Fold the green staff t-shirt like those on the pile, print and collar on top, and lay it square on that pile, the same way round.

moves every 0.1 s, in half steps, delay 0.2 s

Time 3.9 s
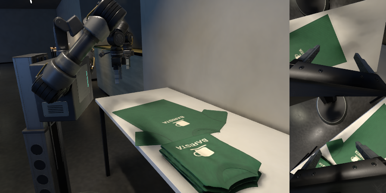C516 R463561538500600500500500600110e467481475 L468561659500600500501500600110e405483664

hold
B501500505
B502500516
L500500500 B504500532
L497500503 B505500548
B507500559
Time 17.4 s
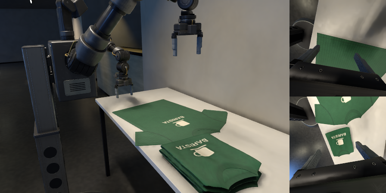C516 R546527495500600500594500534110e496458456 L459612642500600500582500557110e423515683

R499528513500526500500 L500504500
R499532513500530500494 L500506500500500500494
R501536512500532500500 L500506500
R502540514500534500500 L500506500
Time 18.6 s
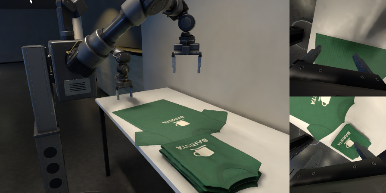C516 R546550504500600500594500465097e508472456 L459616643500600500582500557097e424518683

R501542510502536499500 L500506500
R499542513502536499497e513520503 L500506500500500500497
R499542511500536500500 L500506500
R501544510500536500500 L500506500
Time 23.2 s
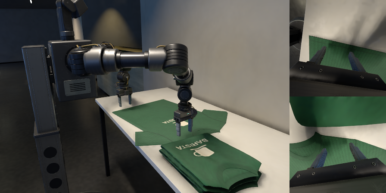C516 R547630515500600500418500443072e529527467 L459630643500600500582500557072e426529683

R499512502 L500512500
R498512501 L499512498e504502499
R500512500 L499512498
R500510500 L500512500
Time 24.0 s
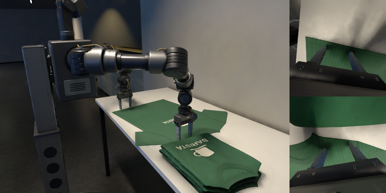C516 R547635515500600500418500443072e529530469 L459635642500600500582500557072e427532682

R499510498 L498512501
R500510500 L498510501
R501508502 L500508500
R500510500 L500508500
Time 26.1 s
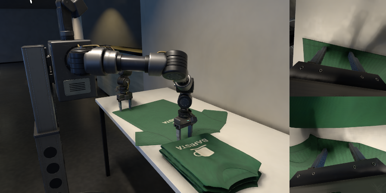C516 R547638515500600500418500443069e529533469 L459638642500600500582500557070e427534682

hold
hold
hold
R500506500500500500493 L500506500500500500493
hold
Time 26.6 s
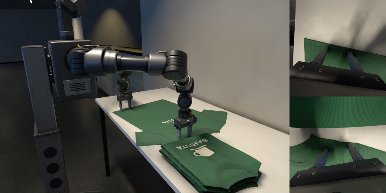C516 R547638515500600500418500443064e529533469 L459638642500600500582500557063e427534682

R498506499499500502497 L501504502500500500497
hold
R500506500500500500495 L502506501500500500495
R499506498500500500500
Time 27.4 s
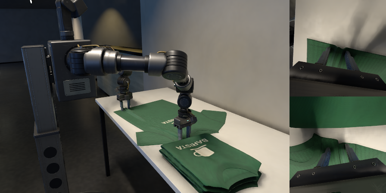C516 R547638515500600500418500443040e529533469 L459638642500600500582500557047e427534682

L500506500
hold
R499506498498500501493 L500506500500500500492
hold
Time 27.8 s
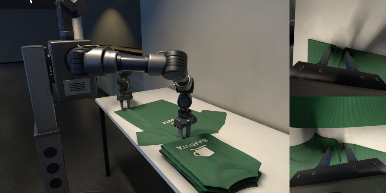C516 R547638515500600501418500443042e529533469 L459638642500600500582500557042e427534682

hold
hold
R500506500501500502493 L500504500500500500493
hold
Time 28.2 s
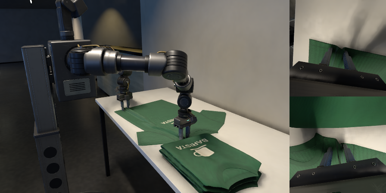C516 R547638515500600500418500443035e529533469 L459638642500600500582500557035e427534682

L501506502
R499508498498500501500
R499506498498500501492 L500506500501500502493
hold
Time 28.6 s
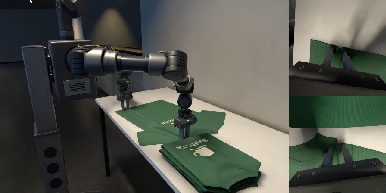C516 R547638515500600501418500443029e529533469 L459638642501600500582500557028e427534682

L500506500500500500497
hold
R500508500500500500493 L500504500500500500494
R500506500
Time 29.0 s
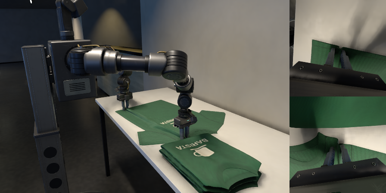C516 R547638515500600500418500443021e529533469 L459638642500600500582500557019e427534682

L501506502
hold
R499506498498500501494 L500506500500500500494
hold
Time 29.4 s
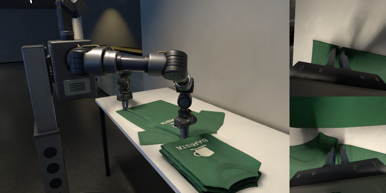C516 R547638515500600500418500443015e529533469 L459638642500600500582500557014e427534682

hold
hold
R499508498501500502495 L500504500
hold
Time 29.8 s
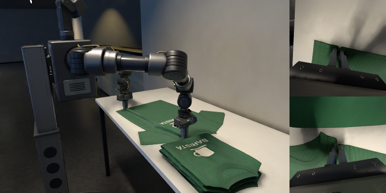C516 R547638515500600500418500443009e529533469 L459638642501600500582499557009e427534682

R499506498 L500506500
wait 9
L498504501
hold
L500506500
hold
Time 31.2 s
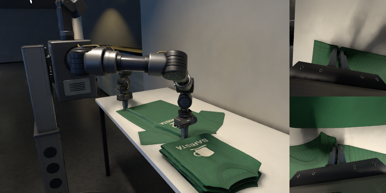C516 R547638515500600500418500443005e529533469 L459638642501600500582499557008e427534682

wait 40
R499508498498500501500
L498504501499500502500
hold
R499506498
R499504498 L500502500
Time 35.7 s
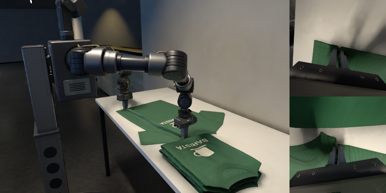C516 R547638515500600500418500443005e529533469 L459638642500600500582500557008e427534682

R499500498 L500498500
R500494500499502498500 L502492501500500500500
R502488501 L505488505501500498495
R505480505501502498500 L511480509503502497500
R508472506503502497500 L514472513503502497500
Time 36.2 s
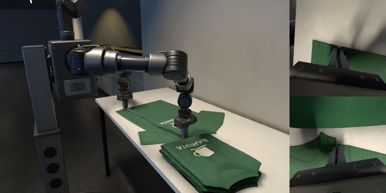C516 R548637515501600500417500444005e529532469 L460637643500600500582500557008e427533682

R510468507503502495500 L518468514503502495500
R510468506503502495500 L519466515503502495500
R508466506503502495500 L521466515503502495500
R508464508505502495500 L521466515503502495500
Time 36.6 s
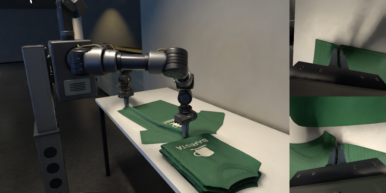C516 R549632516503600501417503445005e529529467 L463632645503600502583497556005e426529683

R510466507503502495500 L520466513505504495500
R510468506503502495500 L518466514505504495500
R508466508503502495500 L519466515505502495500
R508466508503502495500 L519468515503502495500
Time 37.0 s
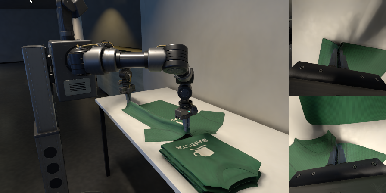C516 R551625518506600504416507446005e528525465 L467624648507600504584492554005e425524683

R508466508503502495500 L519468515503502495500e499472498
R508470506503502495500 L518470514503502497500e501474498
R507476502503502497500 L515476508503502497500
R504484501501502498500 L510484506
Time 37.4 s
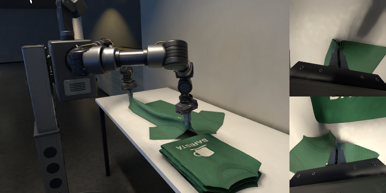C516 R553618519510599506416512447005e528521464 L471618652510599506584488552005e425519683

R502492501 L504490505
hold
hold
hold
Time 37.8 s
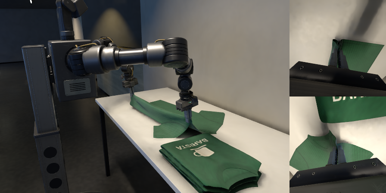C516 R554615520512599506415513448005e528520463 L473615653511599507585487552005e424518683

hold
R502492499502500499500 L504494501501500498500
R504484501503500497500e498488492 L509488502501502496500
R505480505e498480499 L512482507
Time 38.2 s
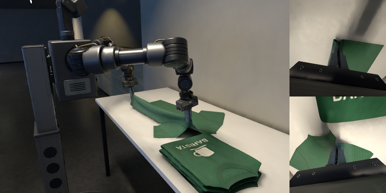C516 R554615520512599507415514448005e528519463 L473614653512599507584486552005e424518683

R508478506501502498500e499482502 L515478510501502498500
R510476507501502498500 L518476514501502498500
R515470508503502497500 L523472516503502495500
R515470508503504495500 L526470518503502495500
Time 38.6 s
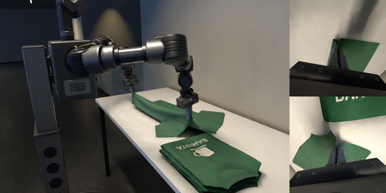C516 R556609521514599509415516449005e527516463 L477609655514599508585484550005e424515683

R515466508503504495500 L528464519503502495500
R515464510503502495500 L528464519503504495500
R518464512503502495500 L529464521503504495500
R516466512501504496500 L531464520503502495500
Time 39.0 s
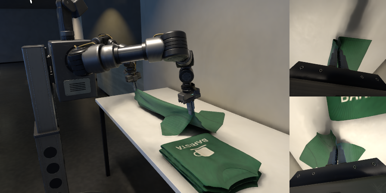C516 R559603523517598510415520452004e527513463 L482603658517598509585480548005e423512683

R515466510501504496500 L529466521503502497500
R515464510503504495500 L528466519503504497500
R515464510503502495500 L528464519505504495500e502476493
R515464510503502495500 L530464519
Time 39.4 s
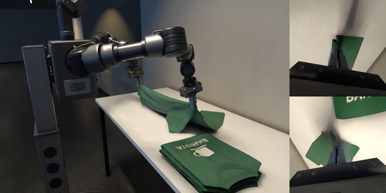C516 R562596525520597511414523454004e527509464 L488596663520597510586477546005e424508682

R515466510503502495500 L528466519503502495500
R515466510503504495500 L528466519503502495500
R515466510501504496500 L529466521503504495500
R516464512501504496500 L531464520503504495500
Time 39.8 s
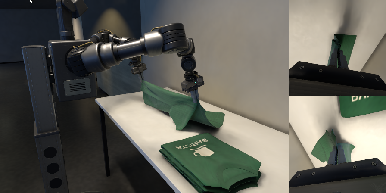C516 R566588528524596513414527456004e526506465 L495588667524596512586473544005e424504681

R515464510503502495500 L528464519503502495500
R515466510503502495500e496478507 L528466519503502495500
R517464510503504495500 L530464519503504495500
R515466510503504495500 L528466517503504495500
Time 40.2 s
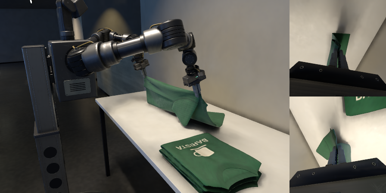C516 R569582530527595514414530458004e525502467 L500582671527595513586470542005e425501679

R513470509 L526470518503502495500
R512474507501502496500 L521474515503502495500
R510478507501502496500 L518476512
R505482505 L513482509501500498500
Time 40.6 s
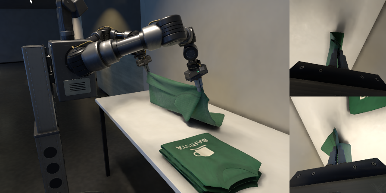C516 R572575532530594514414533460004e525499468 L506576674530594514586467540005e427499678

R505488503 L510488506501500498500
R502494501 L505494505
hold
hold
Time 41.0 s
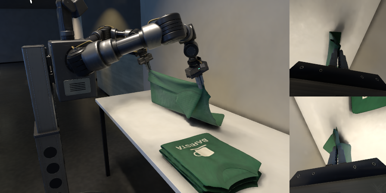C516 R573573533531594514415534461004e525498470 L508573676532594514585465539005e427498677

hold
hold
hold
R499498498
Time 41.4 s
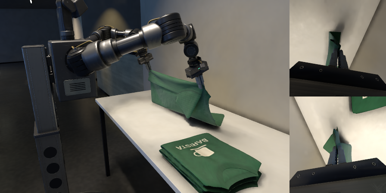C516 R573573533531594514415534461004e525498470 L508573676532594514585465539005e427498677

hold
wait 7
R496502499501502498500 L495502497
R493506498 L491506496502502499500
R488510495 L486510494
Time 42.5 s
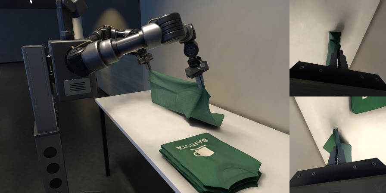C516 R573573533531594514415534461004e524498469 L508573676532594514585465539005e427498677

R483514492499500498500 L481514493
R478520489 L479518491501500498500e482504511
R474524489501500498500 L474522491e480506512
R471526487501500498500 L471524487501500498500e479510514
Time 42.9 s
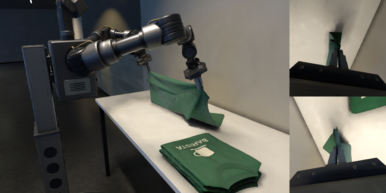C516 R570575532533593515415536462004e525499466 L505576674532594515585465538005e424499679

R471528485501500496500 L469528486501500498500e478516517
R469528486 L469528486501500496500e478518517
R469530486501500498500 L469530486e479516514
R469528486503500497500 L470528488501500498500
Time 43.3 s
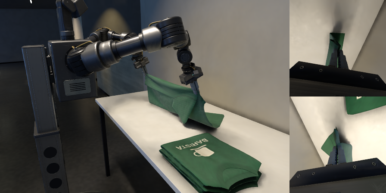C516 R564581529535593515416538462004e525502462 L499581672534593516585463538005e420502682

R469530486 L469528486503500497500
R469528486501500498500 L469528486
R469528486501500496500 L469530486501500498500
R469528486e498508486 L468530488501500496500
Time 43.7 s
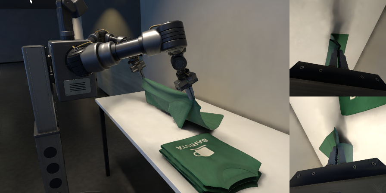C516 R557588526536592517416540462004e524506457 L492588668536592517584460537005e416505685

R469528486501500498500 L467528486
R469528486501500498500 L469528486501500498500
R469528486501500498500 L469528486501500498500
R471530485501500498500 L469528486501500498500
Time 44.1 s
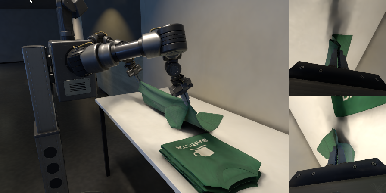C516 R551593524538591517417542463004e524509454 L487593666538591517583458537005e413509687

R471530485501500496500 L470528488501500498500
R469528486 L470530488501500498500
R469528486501500498500 L469528486501500496500e491512505
R471526487501502498500 L471526487e491512505
